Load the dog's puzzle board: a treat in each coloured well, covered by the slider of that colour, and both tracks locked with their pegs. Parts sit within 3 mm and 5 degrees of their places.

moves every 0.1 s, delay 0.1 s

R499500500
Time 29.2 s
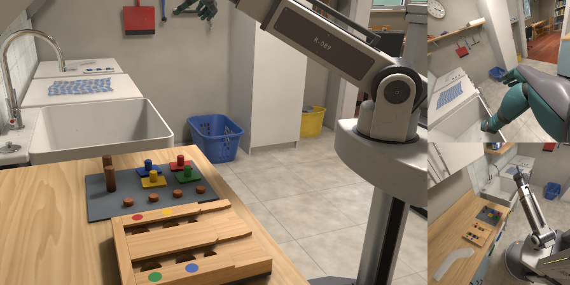C522 R478513565432556547556500583093t515490622i521603619m504605623r487605619l472601598e519500509

B496499500
B485497500
B470495500
B457493500
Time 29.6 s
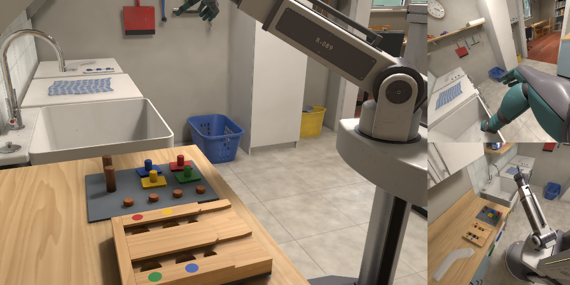C522 R481513566432556547557500582093t515490622i521603619m504605623r487605619l472601598e521500511

B448492500
B443491500
B442490499
B447491499
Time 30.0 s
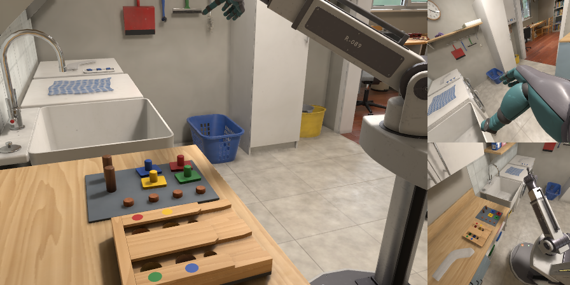C522 R503513575432556547557500582093t515490622i521603619m504605623r487605619l472601598e541500519

B456492500
B468494500
B482497500
hold
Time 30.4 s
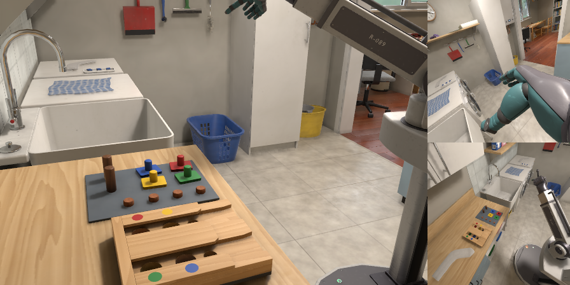C522 R519512582431556547557501582093t515490622i521603619m504605623r487605619l472602598e558500527

hold
hold
hold
hold
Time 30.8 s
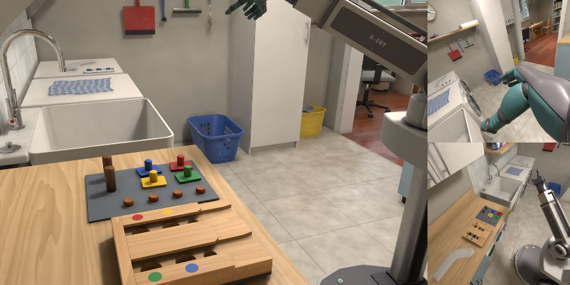C522 R519513582432556547557500582093t515490622i521603619m504605623r487605619l472602598e560500527

hold
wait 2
Ri499500500m500494501r500499500
Ri497500500m500474499r500482503l500494503
Ri495500500m501447484r501452496l501474507
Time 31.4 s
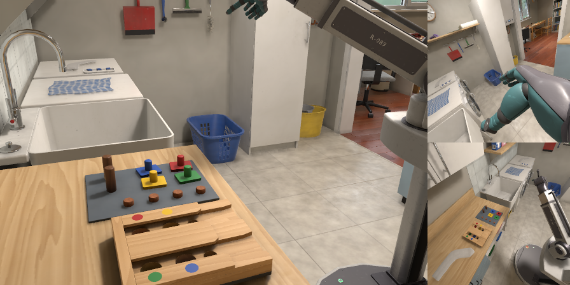C522 R520513583432556547557500582093t515490622i521603619m504604623r487605619l472602598e560500527

Rm502442468r502438475l507445495
Ri497500500m502460467r503449462l509441475
Rm501483478r503472463l508460467
Rm501495490r501491483l503485477
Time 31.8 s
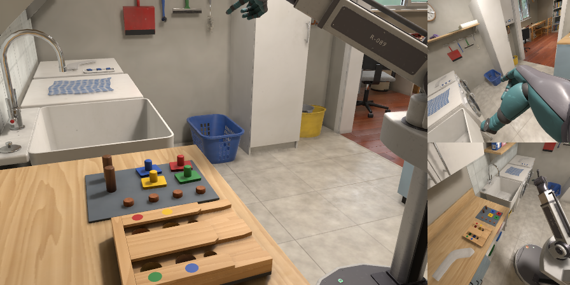C522 R520513583432556547557500582068t515490622i516603619m505541597r489541600l477549597e560500527

Rr501498496l502496489
R499500498500499500500t500502500i500499501r500499496l502499496
R498500492500496498500t500505500i500496501
R495500483500491496500t500508500i500493502
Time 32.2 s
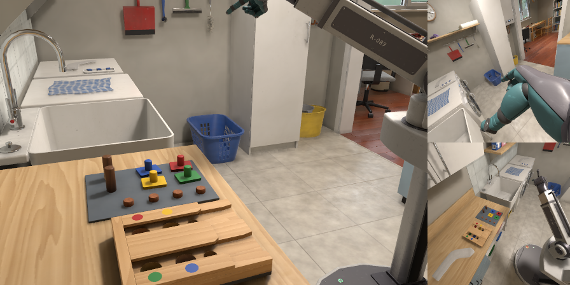C522 R520513582431556546556500583065t515490622i515603619m506537587r491532582l481533572e560500527

R492500471500484493500t500510500i500491503
R489500462500479491500t500511500
R484500455501475490500t500511500i500494502
R479499453502473490500t500511500i500493501
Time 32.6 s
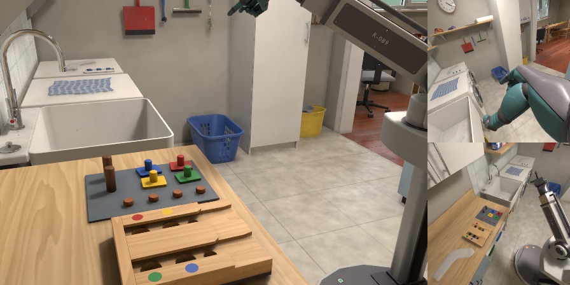C522 R517513571429563532537496593049t515501622i516594621m506537587r491531579l482533571e564498521

R477499452502473490500t500509500i500491501
R475500452503474491500t500507500i500490501
R475501452504474492500t500505500i500491501
R477504451505474492500t500504500i500492500
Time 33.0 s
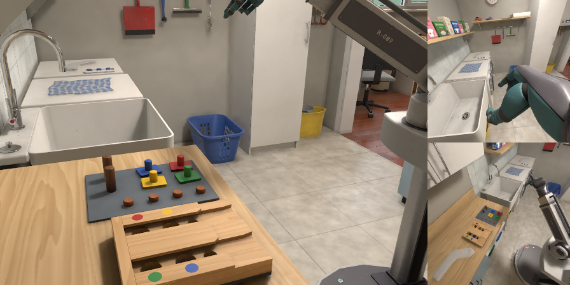C522 R508513549431572507499489599032t515513622i516584623m506536587r491531579l482532571e565496513

R478507451505474492500t500504500i499496500
R479510450505474493500t500504500
R481513451505475494500t500499500i500498500
R484515451505476494500t500500499i500498500
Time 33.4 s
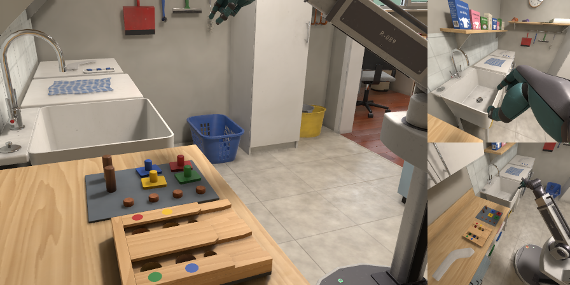C522 R500515530440579491466484593024t515518622i515577623m506536587r491531579l482532571e562496506

R485518451505476494500t500501500
R487521451505476494500t500505499i500493499m500499499r500500498l500500499
R489524452505477495500t500500501i500499500m499500500r500500499l501500500
R490527452505477495500t500501500i500501500l501500500
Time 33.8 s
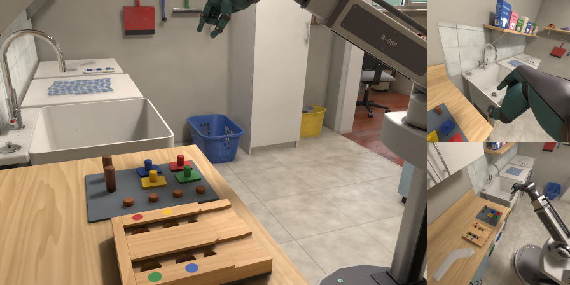C522 R493523506455586478431482570021t515520622i515574623m506536587r491532579l482532571e559500499

R492529454505478496500t500499500m500500501l500500501
R494531455505478496500
R496533456504479496500
R498535458504480496500
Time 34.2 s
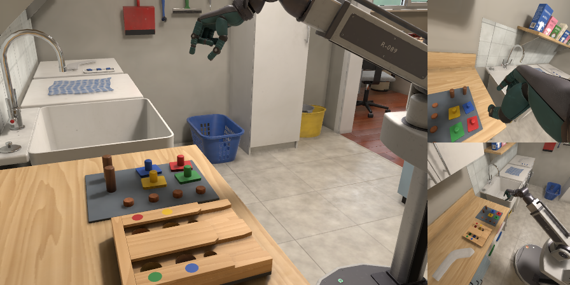C522 R491536486469591473411482543021t515520622i515574623m506536587r491532579l482532570e555507491

R500538460504480496500
R501539462503481496500
R502541463503481496500
R502543465503482496500
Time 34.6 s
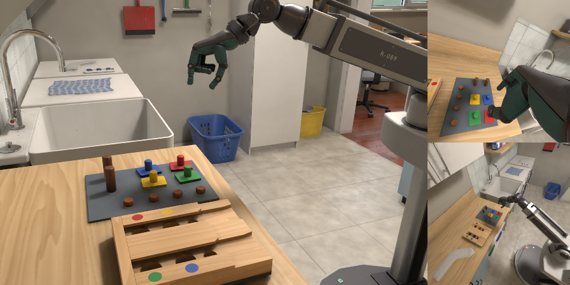C522 R491551468482594472402485514021t515520622i515575623m506536587r491532579l482532571e551518484

R501545467503483496500
R500546469502483496500
R498548472502484496500
R497548475501486496500
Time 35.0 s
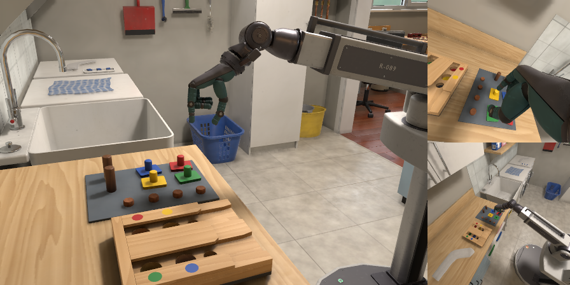C522 R492570454494596473401491488021t515520622i515575623m506536587r491532579l482532571e546531478

R496548478501488495500
R496544484501491495500
R497534489501494496500
R498523493500496498500
